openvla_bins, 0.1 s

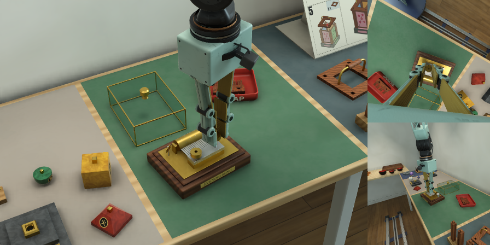R 65 16 1137, 4 75 66, -70 49 -52, 22. Camera 862, -4 -75 -66

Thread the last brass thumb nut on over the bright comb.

128 129 129 128 128 128 0
